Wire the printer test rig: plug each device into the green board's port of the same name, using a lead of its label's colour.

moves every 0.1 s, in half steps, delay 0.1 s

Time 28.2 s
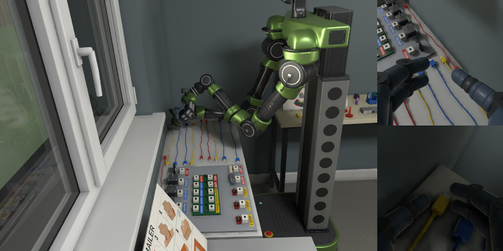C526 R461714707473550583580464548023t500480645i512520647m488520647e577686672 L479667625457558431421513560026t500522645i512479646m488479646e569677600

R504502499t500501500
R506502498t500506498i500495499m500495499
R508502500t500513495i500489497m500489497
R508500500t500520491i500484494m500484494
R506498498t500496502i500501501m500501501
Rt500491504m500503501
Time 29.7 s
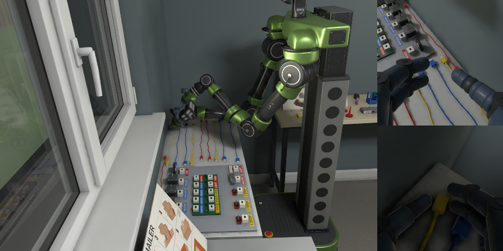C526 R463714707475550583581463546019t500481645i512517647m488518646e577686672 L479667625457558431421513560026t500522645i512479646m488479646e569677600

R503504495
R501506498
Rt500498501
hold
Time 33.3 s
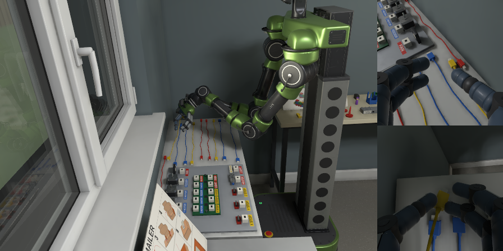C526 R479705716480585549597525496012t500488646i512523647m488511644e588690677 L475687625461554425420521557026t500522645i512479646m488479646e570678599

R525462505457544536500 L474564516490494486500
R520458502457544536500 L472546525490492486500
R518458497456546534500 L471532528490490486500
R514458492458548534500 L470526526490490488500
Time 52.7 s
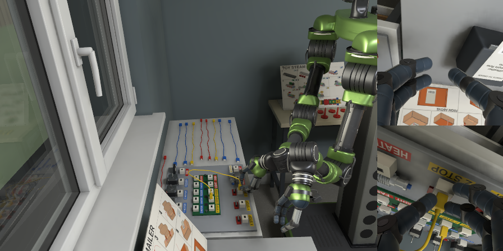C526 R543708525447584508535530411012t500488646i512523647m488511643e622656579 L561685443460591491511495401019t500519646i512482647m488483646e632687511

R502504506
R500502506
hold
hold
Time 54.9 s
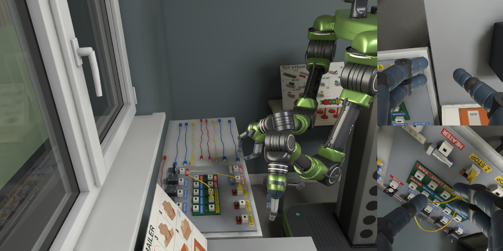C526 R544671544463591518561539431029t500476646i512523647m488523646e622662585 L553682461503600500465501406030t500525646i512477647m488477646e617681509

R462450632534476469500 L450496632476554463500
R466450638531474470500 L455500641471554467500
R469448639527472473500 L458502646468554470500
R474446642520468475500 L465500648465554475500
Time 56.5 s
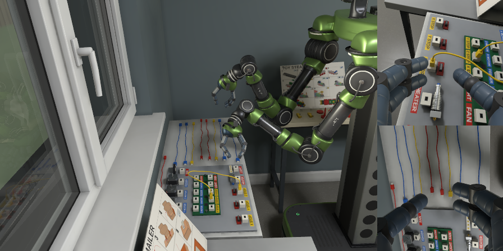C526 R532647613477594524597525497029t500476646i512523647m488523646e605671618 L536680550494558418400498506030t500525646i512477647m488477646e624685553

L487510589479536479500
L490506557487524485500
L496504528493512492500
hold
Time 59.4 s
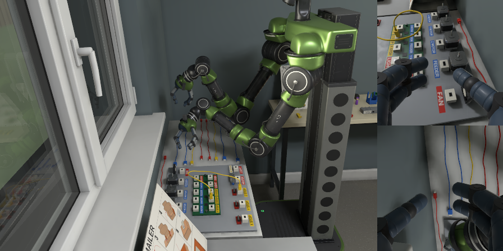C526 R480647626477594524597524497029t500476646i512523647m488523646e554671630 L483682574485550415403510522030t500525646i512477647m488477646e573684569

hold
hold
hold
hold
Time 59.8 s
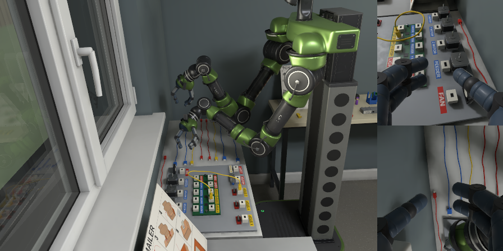C526 R481647625477594524597525497029t500476646i512523647m488523646e554670630 L483682574485550415403509523030t500525646i512477647m488477646e573684569

hold
hold
hold
hold
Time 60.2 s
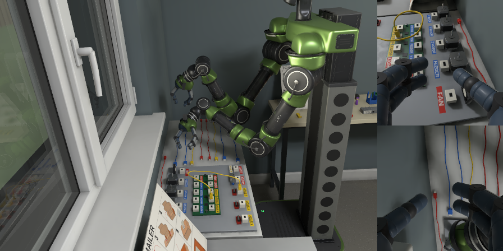C526 R481647625477594524597525497029t500476646i512523647m488523646e554670630 L483682574485550415403509523030t500525646i512477647m488477646e573684569

hold
R501496525511494501500 L492498528494504500500
R501494552521488502500 L481502554487510500500
R503496587536482502500 L465534579481514491500
R503500608548478498500 L453568593482516480500
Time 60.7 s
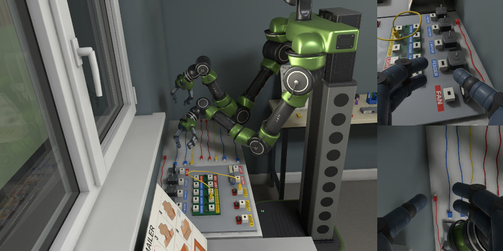C526 R481646630475592529597525502029t500476646i512523647m488523646e555672633 L481682578483547413404511525030t500525646i512477647m488477646e571682572

R503512616555478494500 L442580607491514469500
R503526614559478489500 L438574613506512463500
R505544601557480481500 L445574594511508467500
R508560581551482476500 L456582563512504478500
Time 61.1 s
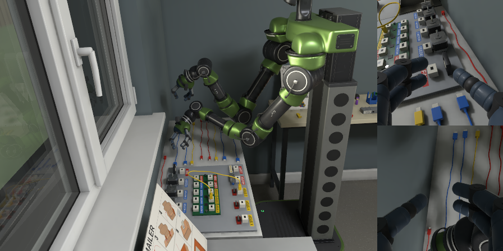C526 R481650652474579555596515523029t500476646i512523647m488523646e561678639 L470696598485546412410529531030t500525646i512477647m488477646e560671584

R510566555543486477500 L474584533509502487500
R510564534532490480500 L487574512
R509544516519494486500 L496548501
R506524507 L499524498
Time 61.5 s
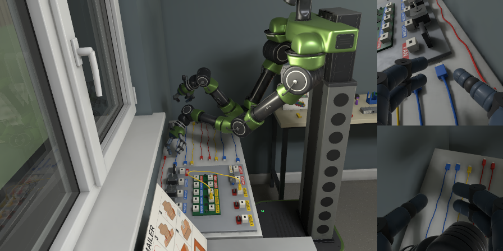C526 R482659659478570568595500531029t500476646i512523647m488523646e568682643 L467707602487549414412534533030t500525646i512477647m488477646e555666588

R502508501503498497500
hold
hold
hold
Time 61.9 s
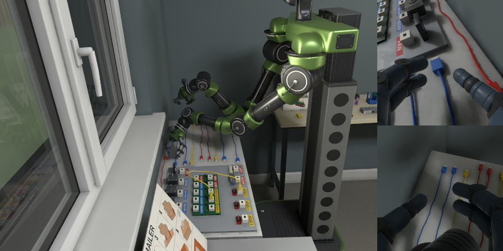C526 R482661660479569570595497532029t500476646i512523647m488523646e569683643 L467709602487550414412533533030t500525646i512477647m488477646e555666588

hold
hold
R503498495
hold
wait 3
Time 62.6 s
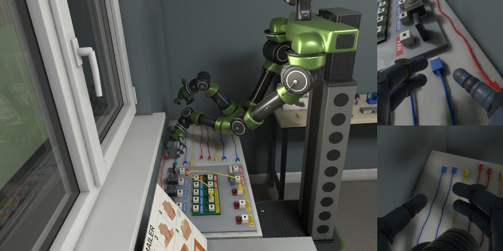C526 R482661660479569570595497532029t500476646i512523647m488523646e569683643 L467709602487550414412533533030t500525646i512477647m488477646e555666587

L502504485t500496499i500503499m500502500
L502508472t500488496i500509497m500508498
L502514458502502499500t500495498i500503499m500503499
L503518453t500488496i500509497m500509497
L503520460t500504502i500497501m500498501
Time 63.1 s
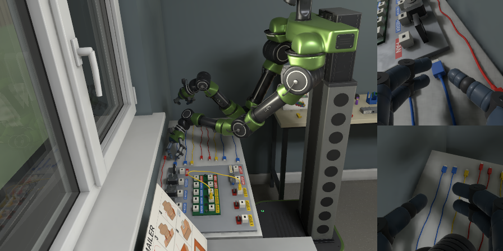C526 R482661660479569570595497532029t500476646i512523647m488523646e569683643 L467711597486551415412533534017t500516643i512483645m488482645e557669584

L502522472
L502518485i500495502m500496502
L502516493
R502498499
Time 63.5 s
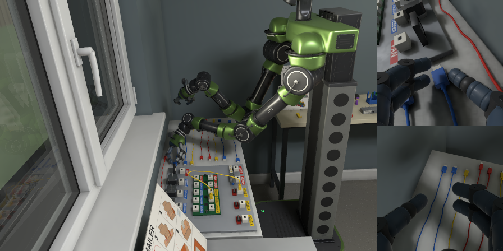C526 R482661660479569570595497532029t500476646i512523647m488523646e569683643 L467714593486551415412533534022t500520645i512480646m488480646e558671581

L503506497
L503506497500500500500t500503501
hold
hold
Lt500504501
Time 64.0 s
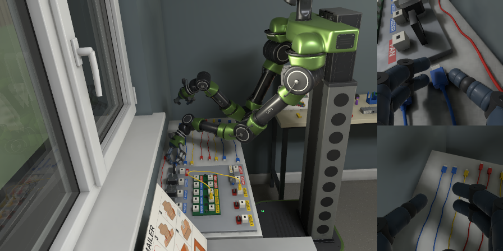C526 R482661660479569570595497532029t500476646i512523647m488523646e569683643 L467715593485550415412533534022t500519645i512480646m488480647e558671581

Lt500502501i500497500m500516496
Lt500497501m500520492
Lt500481496m500520491
Lm500519490
Lm500519489
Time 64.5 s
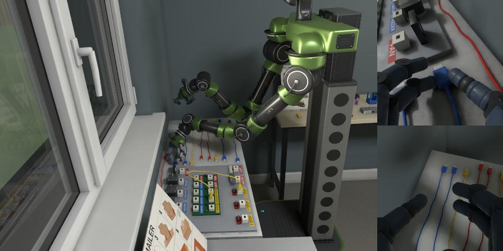C526 R482661660479569570595497532029t500476646i512523647m488523646e569683643 L467715593485550415412533534016t500516646i512477646m488489644e558671581

Lt500486496m500521489
hold
hold
hold
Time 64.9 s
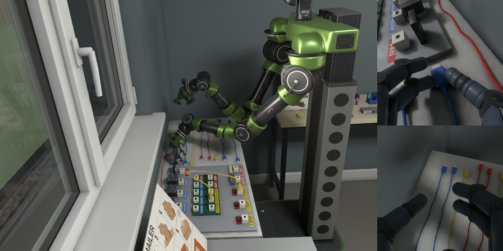C526 R482661660479569570595497532029t500476646i512523647m488523646e569683643 L467715593485550415412533534015t500514646i512477646m488487644e558671581

hold
Lt500480491
Lt500479490
hold
Lt500481491
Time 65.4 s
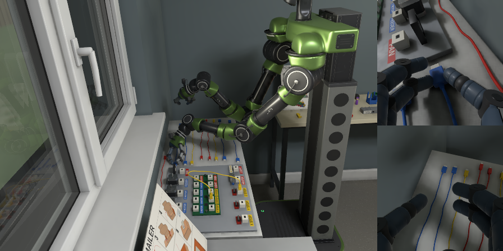C526 R482661660479569570595497532029t500476646i512523647m488523646e569683643 L467715593486550415412533534014t500512645i512477646m488486644e558671581

Lt500482492
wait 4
L505486494507494504500
L503472491516488510500
R502502501502500499500 L504464484527480519500
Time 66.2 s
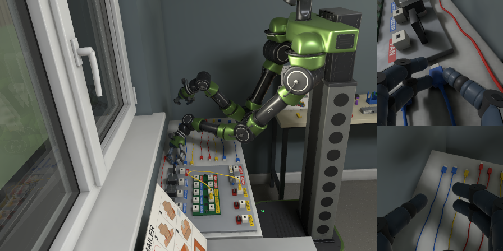C526 R482661660479569570595497532029t500476646i512523647m488523646e569683643 L467714592487553416411530533014t500512645i512477646m488485645e558672581

R502508506 L504468480537472525500
R500522513504498499500 L506478477545464530500
R498536521505498496500 L505484475550460533500
R498554530505494496500 L506488477552458534500
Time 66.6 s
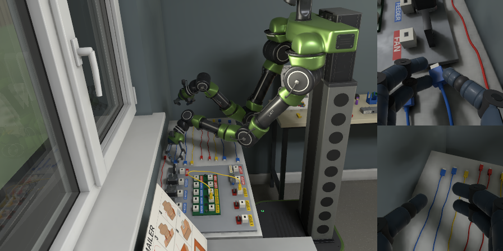C526 R482664661479568571595495532029t500476646i512523647m488523646e571684644 L468710590491569428403509521014t500512645i512477646m488485645e560675576

R498566536505492494500 L506488477552458534500
R499576540505490494500 L506486479553458536500
R497582540505490494500 L506482479553458536500
R494586537508492491500 L508480479551458537500
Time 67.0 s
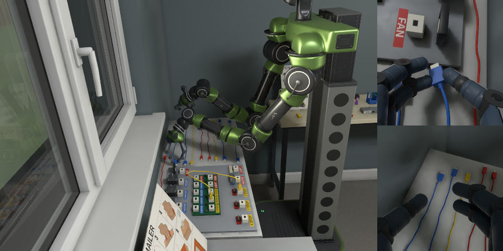C526 R481675668478567571593491536029t500476646i512523647m488523646e578687648 L468708587490586450401487496013t500512645i512477646m488485645e564679570

R488586531514494490500 L508474479550458535500
R479582521521498485500 L513470480548456536500
R472578512526500482500 L519466480548454536500
R465572502530502481500 L525462484546452536500
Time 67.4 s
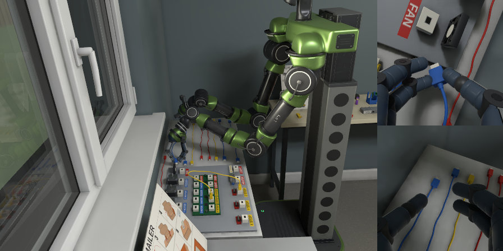C526 R478689672482561577591480537029t500476646i512523647m488523646e581688649 L470704584481594473410472467013t500512645i512477646m488485645e568683565

R463568496528502483500 L530460489544450537500
R467564495521500487500 L535460500540448536500
R474560495514500492500 L538462509538446535500
R482556497 L537464520534446536500
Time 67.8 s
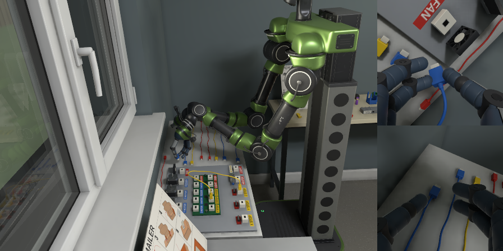C526 R472701672488550586589467532029t500476646i512523647m488523646e577687648 L475697584465593490434467432013t500512645i512477646m488485645e574686562

R489550499 L533468528531446534500
R496542499 L528472529526454532500
R500532500 L523478527521462527500
R502522499 L515486516511476517500
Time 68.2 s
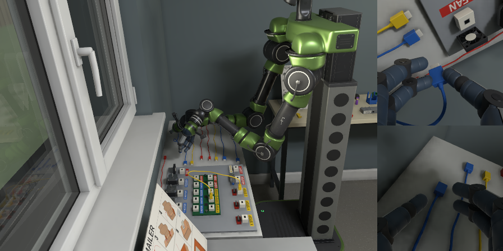C526 R471708672488550586589467532029t500476646i512523647m488523646e577686648 L479693589451587492459469414013t500512645i512477646m488485645e578687563

hold
L502496501
L502498499500498500500
hold
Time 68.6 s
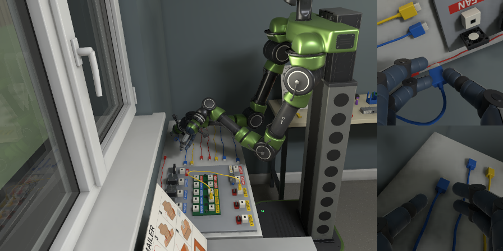C526 R471709672488550586589467532029t500476646i512523647m488523646e577687648 L480692589450586491463469412013t500512645i512477646m488485645e578686564

hold
R500502515500502500500t500504499i500498499m500499500
R498506530500506500500t500510497i500493498m500494499
R495510547500510500500t500504499i500497500m500498500
R496514556501512502500t500509497i500492498m500493498
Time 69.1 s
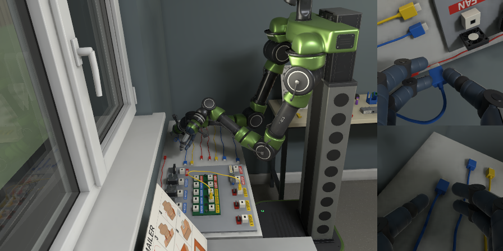C526 R471710675490550586589467530021t500482644i512520646m488520646e576686648 L480692589450586491463469412013t500512645i512477646m488485645e578686564

R498518549501510502500t500496502i500501501m500501501
R500522534
R501520518t500494502
R503516510 L502498499
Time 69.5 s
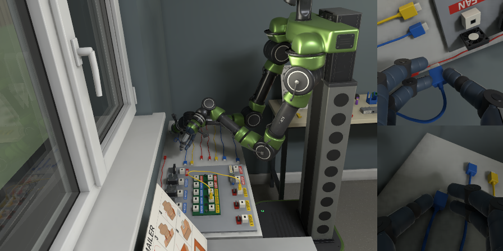C526 R470713682494550586591467526022t500480646i512519646m488520647e575686650 L480692589450586491463469412013t500512645i512477646m488485645e578686564

R501510504i500501500
hold
hold
hold
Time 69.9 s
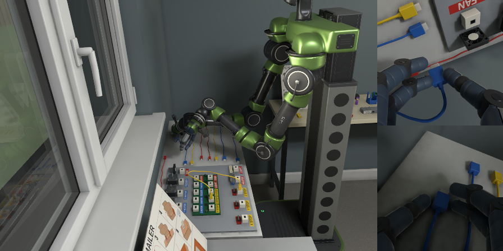C526 R470714683493550587591468526022t500481645i512520646m488520647e575686650 L480692589450586491463469412013t500512645i512477646m488485645e578686564

Rt500499501i500503500m500491500
Rm500480492
Rt500513499m500480492
Rt500523491m500480490
Rt500524491m500481490
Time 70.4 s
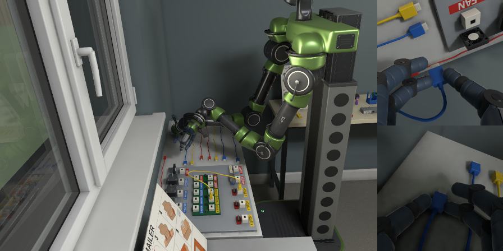C526 R470714683493550586591468526017t500482646i512522647m488510644e575686650 L480692589450586491463469412013t500512645i512477646m488485645e578686564

hold
Rt500518492m500477488
Rt500516493
hold
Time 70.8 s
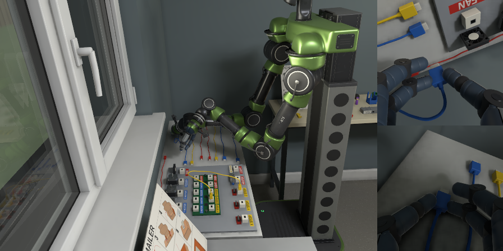C526 R470715683494550586591467526014t500487645i512523647m488514645e575686650 L480692589450586491463469412013t500512645i512477646m488485645e578686564

Rm500476487
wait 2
R506482492497506503500 L502488493
R510464478490512509500 L504476486501502502500
R514450456481520520500 L508462472
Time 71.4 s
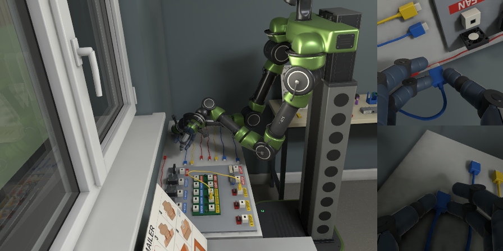C526 R470714682495551586592468524014t500487645i512523647m488514645e575686650 L480692589450586491463469412013t500512645i512477646m488485645e578686564

R518450436474528531500 L511454461501502504500
R524456420467534537500 L515450445501502504500
R526462411462538541500 L517452432501502504500
R524466405461540543500 L520460421
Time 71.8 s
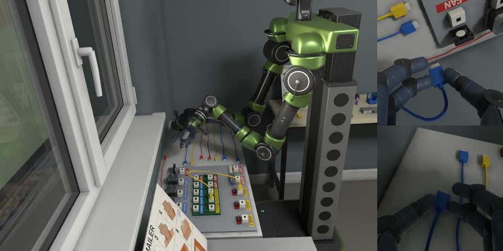C526 R474706670498565576599490511014t500487645i512523647m488514645e575686647 L482683581448585493462469413013t500512645i512477646m488485645e579687561

R521470404459542544500 L520468413502502501500
R521470402459542544500 L521478408
R518468401459542544500 L520484406
R518464399461540543500 L522492406500502500500
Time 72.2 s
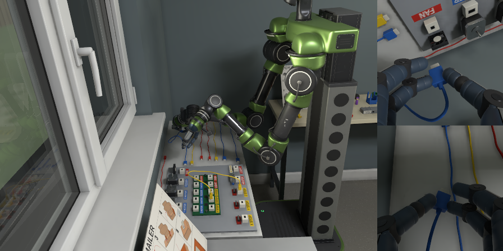C526 R477702656497578562599512490014t500487645i512523647m488514645e575685644 L484679569447585494462470413013t500512645i512477646m488485645e583689555

R518462399461540543500 L522496406
R518458399461542543500 L522500408
R520454398461544543500 L522502408500500500500
R520452400461544543500 L523502410
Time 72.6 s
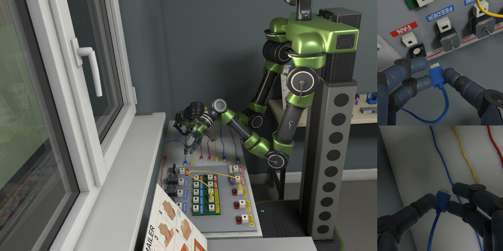C526 R479696639488589545588530464014t500487645i512523647m488514645e575684639 L487679553447585495461471413013t500512645i512477646m488485645e588691550

R522450399461544543500 L523502410
R523452401461544543500 L523500416
R523456403461544543500 L521500425
R522462408460542541500 L518498436
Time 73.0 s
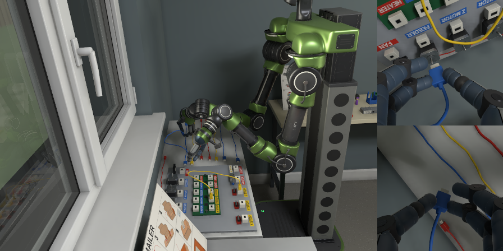C526 R483688620472592527564539433014t500487645i512523647m488514645e574683633 L491679537448585495461471413013t500512645i512477646m488485645e593692546

R520466415462540541500 L514498448
R516470428465534536500 L510496464
R512476442471528529500 L506496479
R508484464481518520500
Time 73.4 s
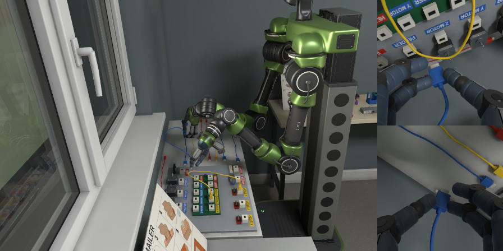C526 R485683608459590517542535416014t500487645i512523647m488514645e575682628 L493679530447585495461471413013t500512645i512477646m488485645e595692545

hold
hold
hold
hold
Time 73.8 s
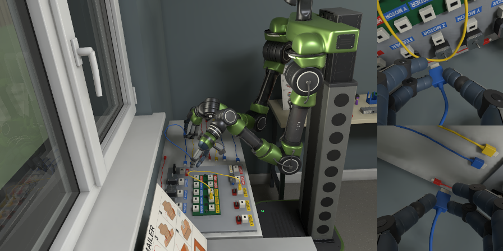C526 R485682604454588514535533412014t500487645i512523647m488514645e576682627 L493679529447585495461471413013t500512645i512477646m488485645e595692545

hold
hold
R503500503
L503500503
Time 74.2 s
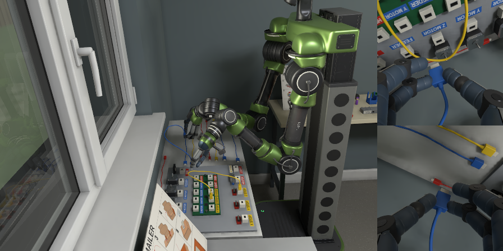C526 R485682604454588514535533412014t500487645i512523647m488514645e576682627 L493679529448585495461471413013t500512645i512477646m488485645e595692545

hold
hold
L502498501
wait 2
B500504500
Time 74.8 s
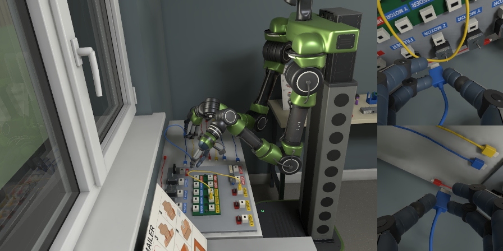C526 R485682605454588514535533412014t500487645i512523647m488514645e576682628 L493679530448585495461471413013t500512645i512477646m488485645e596692545

B500516500
B500532500
B500543500
B500545501
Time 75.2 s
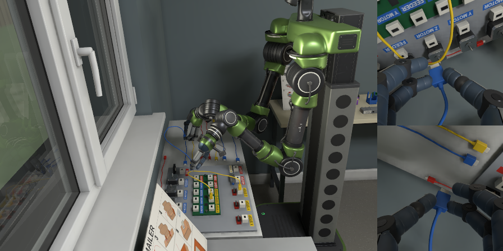C526 R485682594454588514535532412014t500487645i512523647m488514645e575682617 L493679519447585494461470413013t500512645i512477646m488485645e595692534

R501498496 B500538501
B500522500
hold
hold
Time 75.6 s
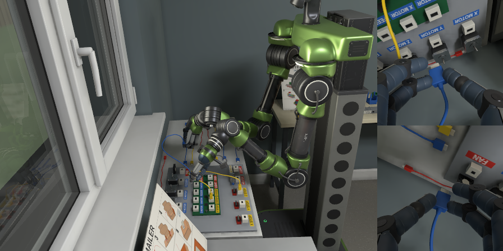C526 R484682582454588515535533412014t500487645i512523647m488514645e575682606 L492680507448585495461471413013t500512645i512477646m488485645e595692523

hold
hold
hold
hold
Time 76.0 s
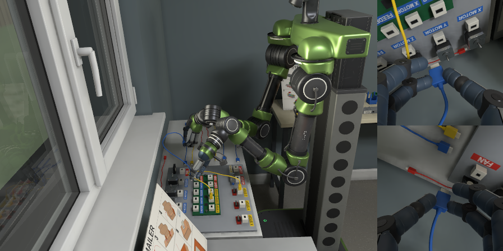C526 R484682584454588514535533412014t500487645i512523647m488514645e575682607 L492679508448585495461471413013t500512645i512477646m488485645e595692524

hold
hold
hold
hold
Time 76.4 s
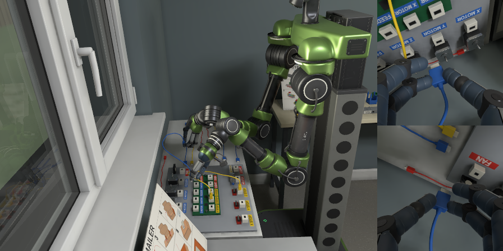C526 R484682583454588514535533412014t500487645i512523647m488514645e575682606 L492679508448585495461470413013t500512645i512477646m488485645e595692523

hold
R504494493499502502500 L504522486
R504490484 L507548473
R505486474497504505500 L510578457499500498500
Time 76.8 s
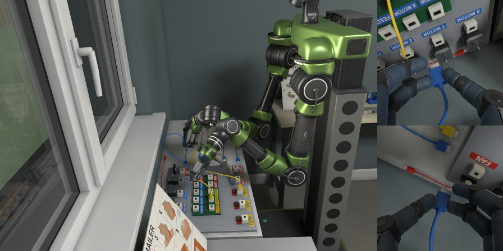C526 R485682582454587514534532412014t500487645i512523647m488514645e575682606 L492682507448585495461471413013t500512645i512477646m488485645e597692523

R505486467495504506500 L512590450
R507486467495504506500 L509590460
R507486469495504504500 L508582477
R506488471 L506566492
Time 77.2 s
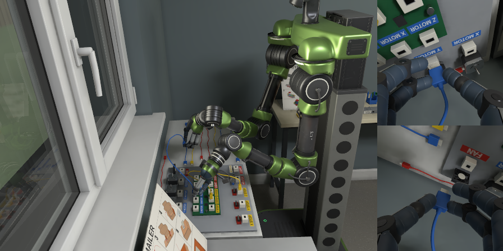C526 R485679577451586513531531410014t500487645i512523647m488514645e574680603 L494697500448586495461471413013t500512645i512477646m488485645e607693523

R505490475497502503500 L504552499500502500500
R504492484 L502530501
L502514501
hold
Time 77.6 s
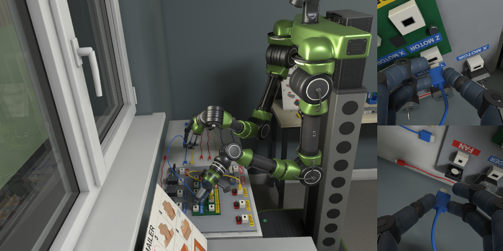C526 R486678573451586513530531410014t500487645i512523647m488514645e573679601 L494704499448586495460471413013t500512645i512477646m488485645e610692523

hold
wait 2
L502502501499496502500
L503504503499494502500
L505506503
